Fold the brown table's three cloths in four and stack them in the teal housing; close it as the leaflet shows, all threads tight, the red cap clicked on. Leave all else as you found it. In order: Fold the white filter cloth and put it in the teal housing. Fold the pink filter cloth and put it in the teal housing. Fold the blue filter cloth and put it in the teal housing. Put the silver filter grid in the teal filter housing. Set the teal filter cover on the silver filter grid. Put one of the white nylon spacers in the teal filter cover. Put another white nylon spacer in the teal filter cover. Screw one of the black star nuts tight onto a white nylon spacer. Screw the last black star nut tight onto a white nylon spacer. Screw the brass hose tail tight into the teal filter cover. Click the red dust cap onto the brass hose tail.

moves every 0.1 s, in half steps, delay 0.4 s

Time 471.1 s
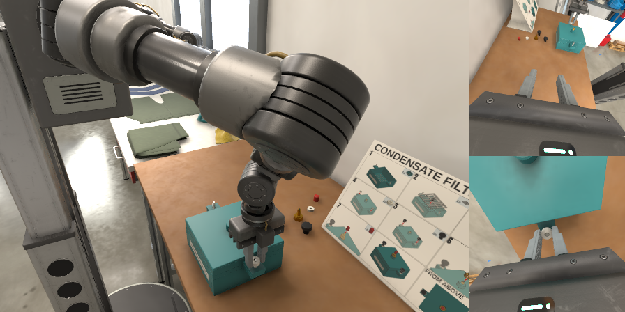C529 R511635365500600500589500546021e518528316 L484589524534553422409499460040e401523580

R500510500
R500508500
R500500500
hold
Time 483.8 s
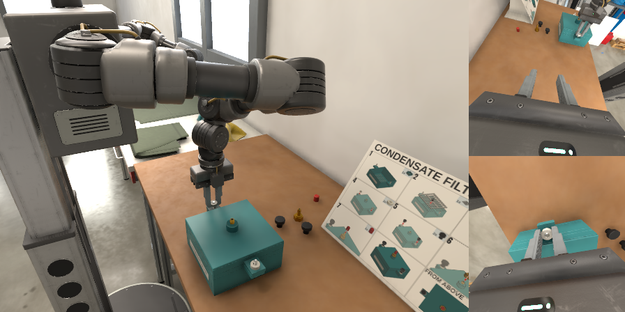C529 R484635419500600500589500546020e532541391 L484605524534553422409499460040e401539580

R501506498
R500500500
hold
hold
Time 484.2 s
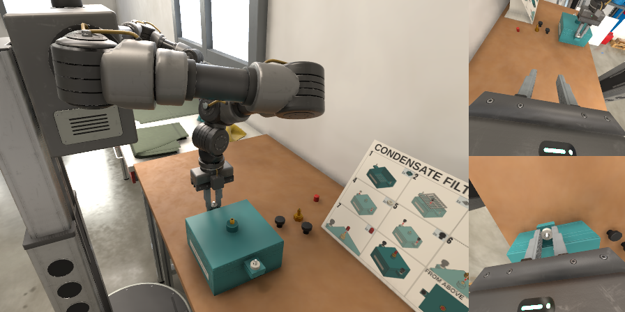C529 R484638419500600500589500546020e532543390 L484605524534553422409499460040e401539580

hold
hold
hold
R500500500500500500513
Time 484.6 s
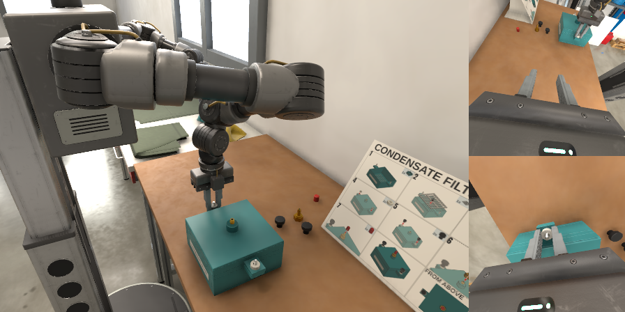C529 R484638419500600500589500546020e532543390 L484605524534553422409499460040e401539580

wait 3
R501500498
hold
hold
R498500499
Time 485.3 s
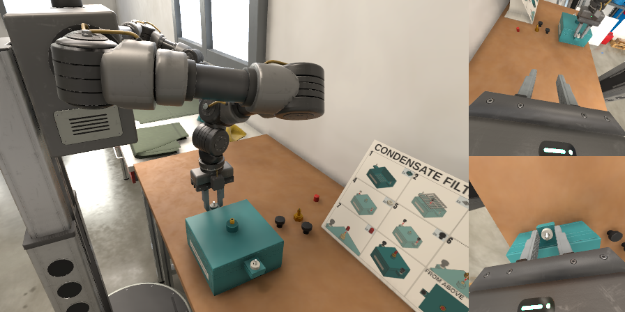C529 R484638419500600500589500546033e532543390 L484605524534553422408499460040e401539580

hold
R498500499500500500503
R500486500500500500503
R500468500
R516456501500496500500
R538454501498492499504
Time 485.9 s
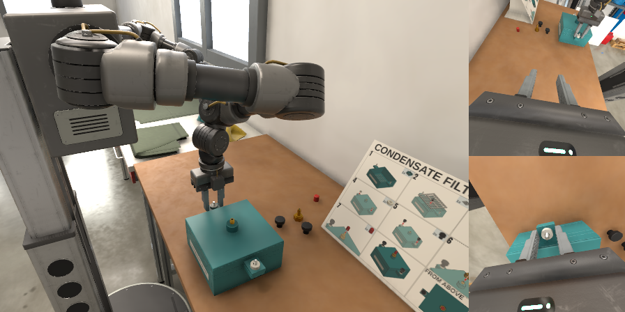C529 R484638419500600500589500546033e532543390 L484605524534553422409499460040e401539580

R559468501498490499500
R575486502500486500500
R583498502502484501500
R588502501500484500504
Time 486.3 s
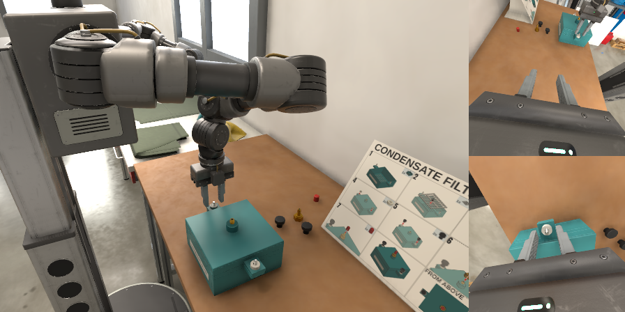C529 R485632419500600500588500547036e532539390 L484605524534553422408499460040e401539580

R587502502500486500500e504482454
R586500504500486500500
R584504503501484498500
R583510502501484498500
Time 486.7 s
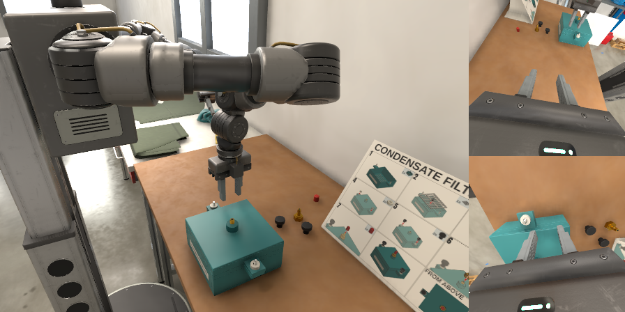C529 R499628419500600500584500554040e535532379 L484605524534553422409499460040e401539580

R574526501500488500500
R562548500500494500503
R548562500
R538562501
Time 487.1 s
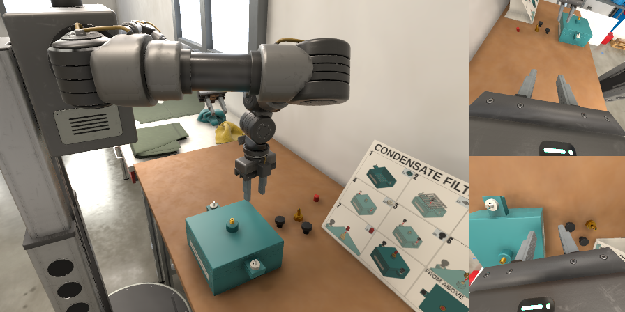C529 R516629420500600500578500563044e535530371 L484605524534553422409499460040e401539580

R529550500
R522540500
R514522500
R504510501
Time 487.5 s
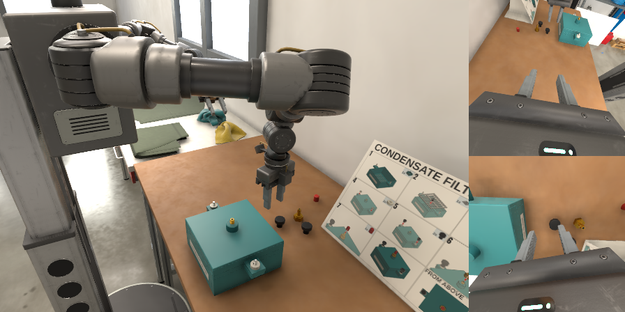C529 R529637420500600500574500567045e535534369 L484605524534553422409499460040e401539580

hold
hold
hold
R501506498500500500497
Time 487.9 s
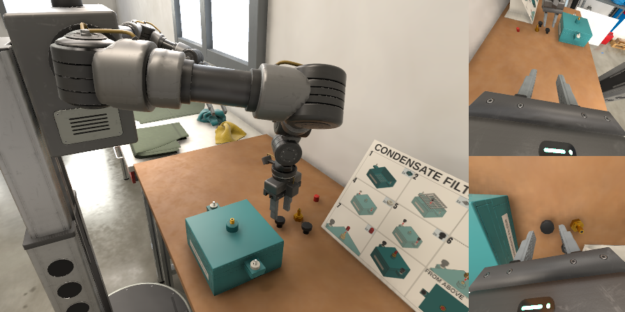C529 R534645420500600500574500567047e535540371 L484605524534553422409499460040e401539580

R501512498500500500495
R500520500
R500524500501500498495
R500526500
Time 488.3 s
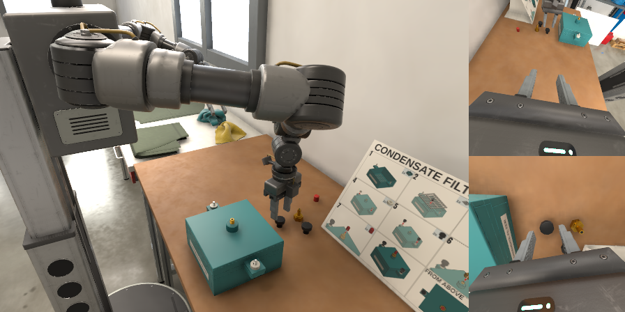C529 R534646420500600500574500567047e535540371 L484605524534553422409499460040e401539580

R500526500
R500520500
R498514499
hold
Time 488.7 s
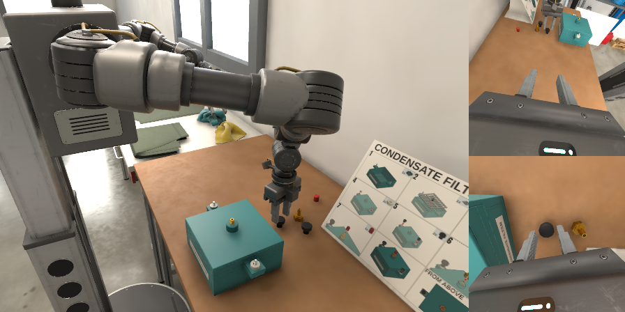C529 R534650420501600500574500567040e534543371 L484605524534553422409499460040e401539580

R500502500
hold
hold
hold
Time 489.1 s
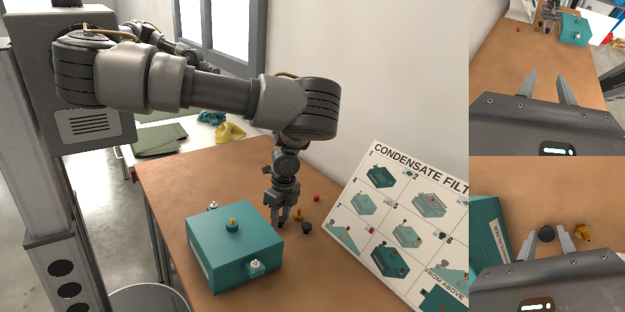C529 R534654420501600500574499567040e534546372 L484605524534553422409499460040e401539580

R500500500500502500493
hold
hold
R500500500500500500493
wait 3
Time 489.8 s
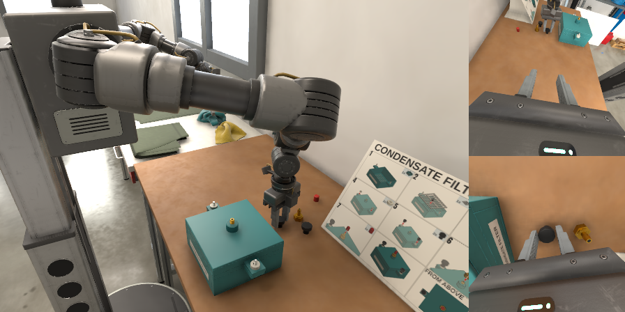C529 R534654420501600500575499566032e534546372 L484605524534553422409499460040e401539580

R500500500500500500493
R500500500500500500504
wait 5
R501482498
R499464497501498503500
R498442499
R491432499
R478428500
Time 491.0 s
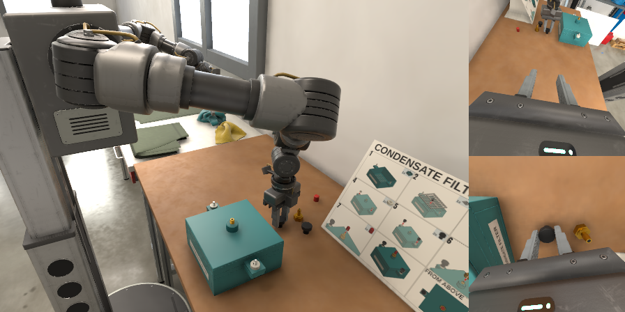C529 R534654420501600500575499566030e534546372 L484605524534553422409499460040e401539580

R462432499e504450493
R452434500
R450438500
R442452500
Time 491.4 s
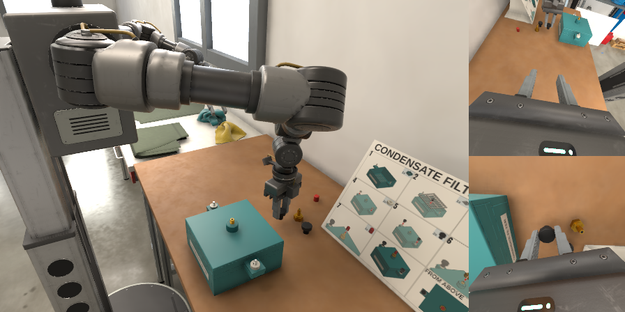C529 R534644420500600501574500567030e535539369 L484605524534553422408499460040e401539580

R435468498
R427484498
R423494497
R420500498
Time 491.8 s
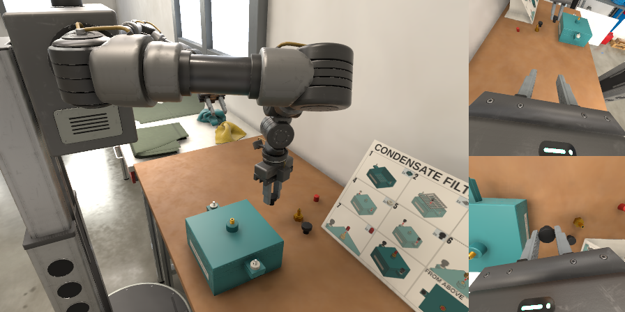C529 R525630420500600501574500567030e535530368 L484605524534553422408499460040e401539580

R420500498
R420500498e496504553
R420500498e495506559
R427500498
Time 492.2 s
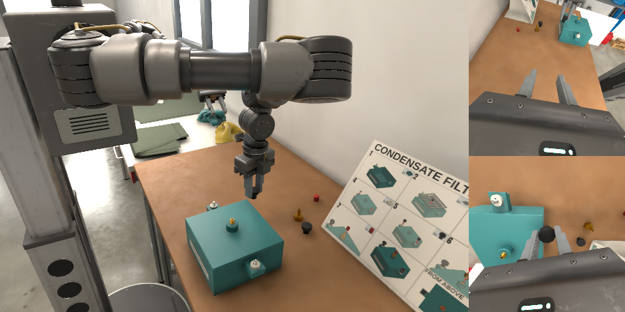C529 R511626419500600500574500567030e535529371 L484605524534553422408499460040e401539580

R435502498
R453508495
R470512495
R485510497
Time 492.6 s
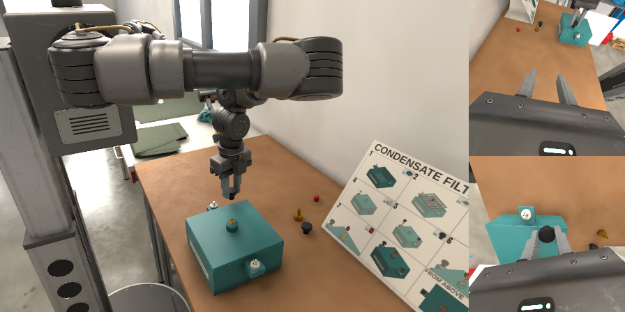C529 R495626419500600501574500567030e535530381 L484605524534553422408499460040e401539580

R494504498
hold
hold
hold
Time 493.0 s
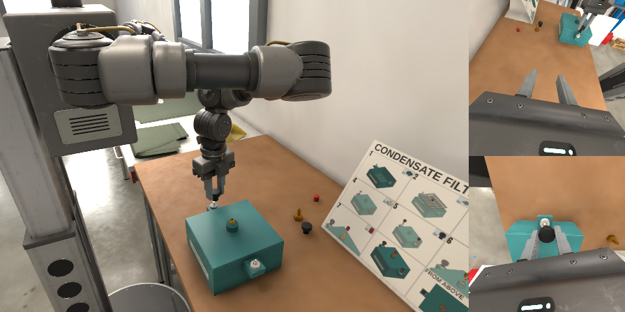C529 R485627418500600500574500567030e533534389 L484605524534553422409499460040e401539580

R500500500
R500502500
R499504502
R499506502498500499500
R499506502
R499506502
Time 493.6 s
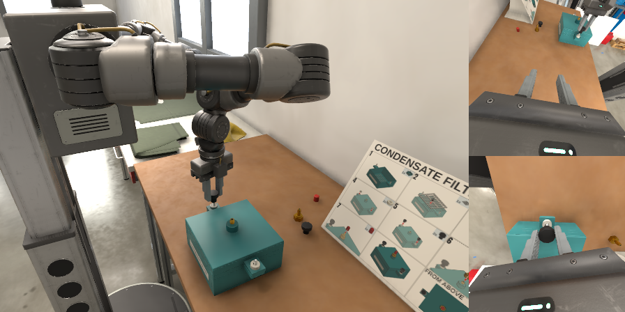C529 R484628418500600500574500567030e533535390 L484605524534553422409499460040e401539580

R500506500
R500506500
R500500500
hold
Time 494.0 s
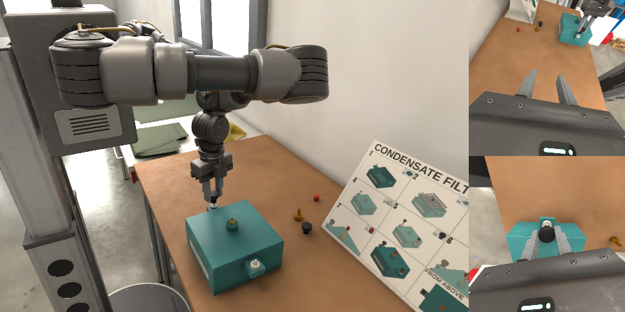C529 R484629418500600500574500567030e532535391 L484605524534553422409499460040e401539580

hold
hold
hold
hold
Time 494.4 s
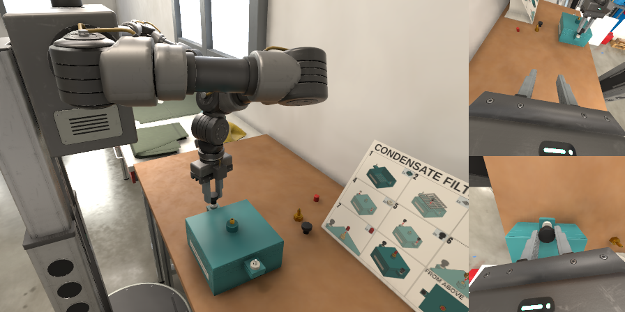C529 R484630418500600500574500567030e532536392 L484605524534553422409499460040e401539580

hold
R500500500
R500502500
R500504500
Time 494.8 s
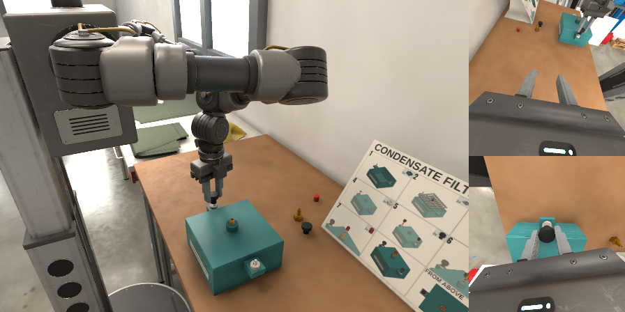C529 R484629418500600499574500567030e532536392 L484605524534553422409499460040e401539580

R500504500500510500500
R500504500500532500500
R500504500500558500500
R500504500501582498500
R500504500501600498500
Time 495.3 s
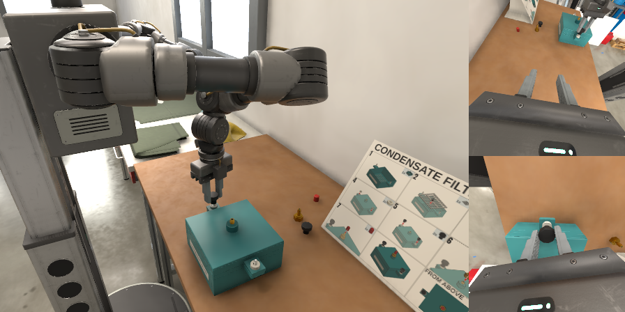C529 R484630418500600499574500567030e532536391 L484605524534553422409499460040e401539580

R500504500501606498500
R499502502500608500500
R499504502500608500500
R499504502500606500500
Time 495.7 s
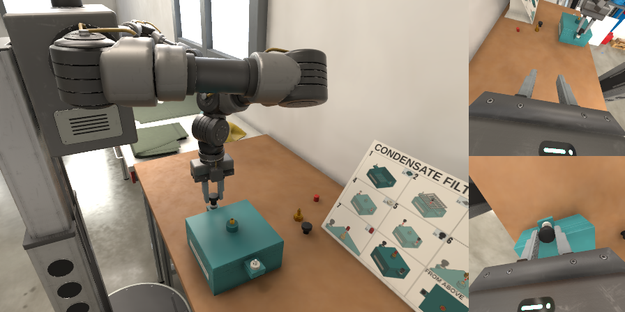C529 R484631418500600500596500528030e532537391 L484605524534553422409499460040e401539580

R499502502500606500500
R499502502500608500500
R499502502500608500500
R499504502500608500500
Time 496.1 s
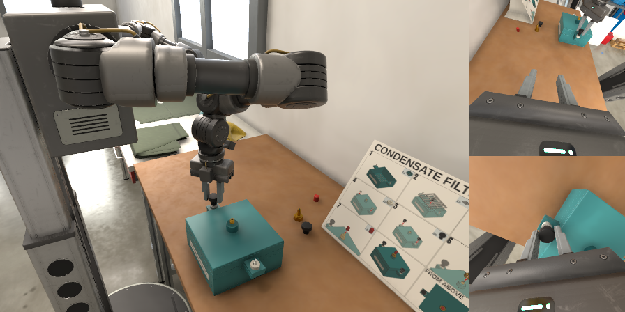C529 R484631418500600500590500456030e532538391 L484605524534553422409499460040e401539580

R499502502500608500500
R499502502500606500500
R499502502500608500500
R499504502500608500500
